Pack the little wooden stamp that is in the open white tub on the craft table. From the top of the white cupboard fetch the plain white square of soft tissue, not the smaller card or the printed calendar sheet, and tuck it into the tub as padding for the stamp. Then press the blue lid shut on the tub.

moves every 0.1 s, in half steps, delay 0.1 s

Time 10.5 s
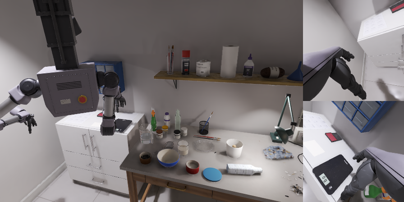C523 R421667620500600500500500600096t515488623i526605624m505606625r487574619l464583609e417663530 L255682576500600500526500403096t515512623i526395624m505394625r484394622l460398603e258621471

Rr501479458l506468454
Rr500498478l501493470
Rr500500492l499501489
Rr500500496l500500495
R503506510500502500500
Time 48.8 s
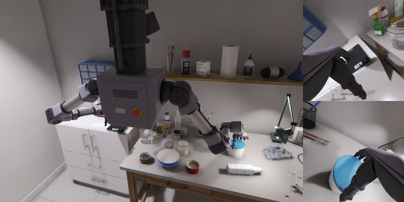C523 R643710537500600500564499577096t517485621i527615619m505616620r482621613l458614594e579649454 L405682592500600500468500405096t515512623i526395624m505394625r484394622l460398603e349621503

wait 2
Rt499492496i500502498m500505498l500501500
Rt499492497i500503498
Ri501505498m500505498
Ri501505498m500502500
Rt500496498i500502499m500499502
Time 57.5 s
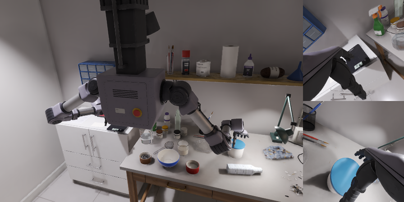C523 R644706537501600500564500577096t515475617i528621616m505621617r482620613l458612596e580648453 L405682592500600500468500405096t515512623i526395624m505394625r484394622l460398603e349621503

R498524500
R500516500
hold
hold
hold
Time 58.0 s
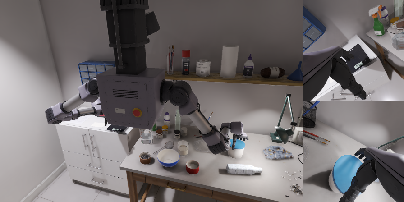C523 R644711537501600500564500577096t515477618i528620615m505621617r482620613l458613596e579649455 L405682592500600500468500405096t515512623i526395624m505394625r484394622l460398603e349621503

Rt500499500i500498502m500498502
Rt501503502
Rt501508504
Rt501509504i500498501m500498502
Rt501507503i500498501m500497502
Rt501505502i500498501m500497502
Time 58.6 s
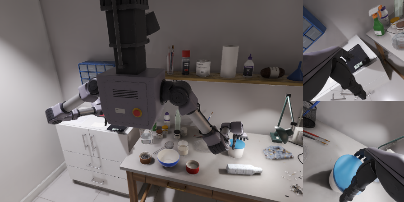C523 R644711537501600500564500577096t516483621i527617618m505618619r482620613l458613596e579649455 L405682592500600500468500405096t515512623i526395624m505394625r484394622l460398603e349621503

Rt501505502m500496502
Rm500496502
Rm500495502
Ri500498501
Rm500496501
Rt500504501
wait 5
R498498500
R500494500
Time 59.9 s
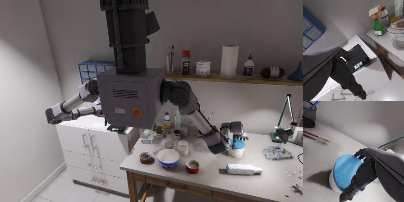C523 R644711537501600500564500577096t517484621i527616618m505615621r482620613l458613595e579649455 L405682592500600500468500405096t515512623i526395624m505394625r484394622l460398603e349621503

R500492500
R502492500
R500494500
hold
hold
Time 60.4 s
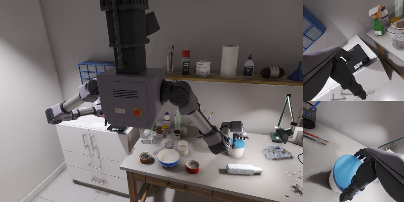C523 R643709537501600500564500577096t517484621i527616618m505615621r482620613l458613595e579649454 L405682592500600500468500405096t515512623i526395624m505394625r484394622l460398603e349621503

hold
hold
hold
R500502500
R500506500
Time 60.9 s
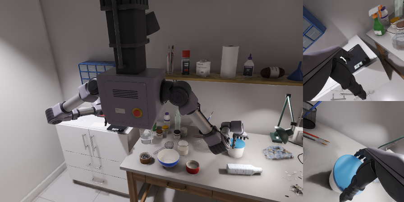C523 R643709537501600500564500577096t517484621i527616618m505615621r482620613l458614595e579649454 L405682592500600500468500405096t515512623i526395624m505394625r484394622l460398603e349621503

R500508500
R500508500
hold
hold
hold
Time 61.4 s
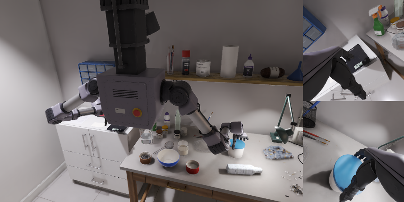C523 R644711537501600500564500577096t517484621i527616618m505615621r482620613l458614594e579649455 L405682592500600500468500405096t515512623i526395624m505394625r484394622l460398603e349621503

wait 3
Rt499492496i500504497m500505498l500501500
Ri501505497
Rm500505498
Rt500498499m500503499
Ri500498502m500500501
Rm500499502l500500501
hold
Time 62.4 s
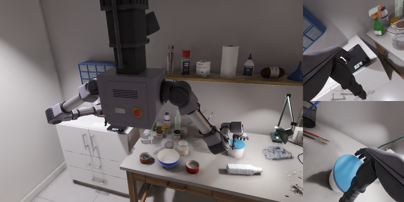C523 R643711537501600500564500577096t516477618i528621616m505621619r482620613l458614594e578649455 L405682592500600500468500405096t515512623i526395624m505394625r484394622l460398603e349621503

Rm500500501
Rm500501500
hold
Rm500502500
hold
R500498500
R500486500m500502500
R498468498
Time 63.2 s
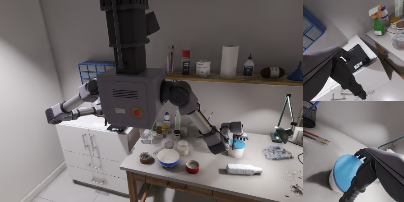C523 R643711537501600500564500577096t516477618i527618617m505622621r482620613l458612596e579649455 L405682592500600500468500405096t515512623i526395624m505394625r484394622l460398603e349621503

R493442491
R485424480m500502499
R471420464
R457426448
R448438440m500501500
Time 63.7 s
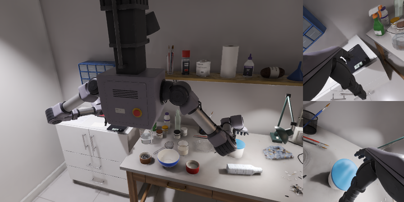C523 R640696533501600500564499577096t516477618i527618617m505625620r482620613l458612596e584642443 L405682592500600500468500405096t515512623i526395624m505394625r484394622l460398603e349621503

R448448440
R458462452500500502500
R470474468m500501500
R482488487
Rm500501500
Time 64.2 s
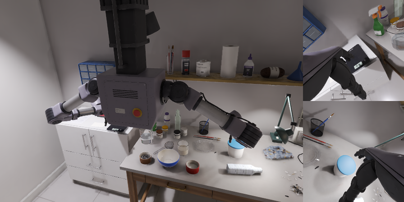C523 R629684520501600500564499577096t516477618i527618617m505626620r482620613l458613596e599614423 L405683592500600500468500405096t515512623i526395624m505394625r484394622l460398603e349621503

Rm500501500
Rm500501500
Rm500501500
hold
hold
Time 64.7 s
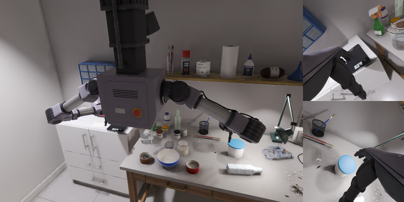C523 R628684520500600500564500577096t516477618i527618617m505628620r482620613l458613596e600611423 L405682592500600500468500405096t515512623i526395624m505394625r484394622l460398603e349621503

R502498498
hold
hold
hold
hold
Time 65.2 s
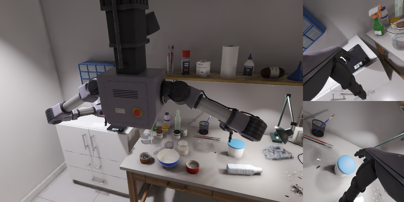C523 R628683520501600500564500577096t516477618i527618617m505628620r482620613l458613596e601609423 L405682592500600500468500405096t515512623i526395624m505394625r484394622l460398603e349621503

hold
hold
hold
hold
hold
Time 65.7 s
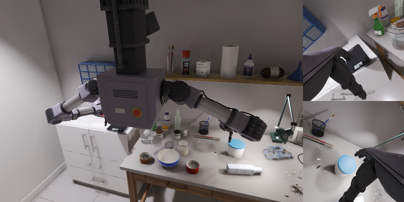C523 R628683520500600500564500577096t516477618i527618617m505628620r482620613l458613596e601609423 L405682592500600500468500405096t515512623i526395624m505394625r484394622l460398603e349621503

hold
hold
hold
hold
hold
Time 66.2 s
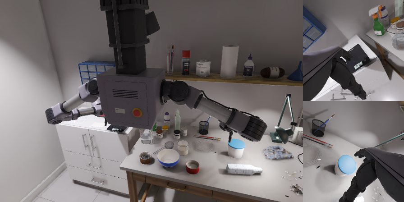C523 R628683520500600500564500577096t516477618i527618617m505628620r482620613l458613596e601609423 L405682592500600500468500405096t515512623i526395624m505394625r484394622l460398603e349621503

done
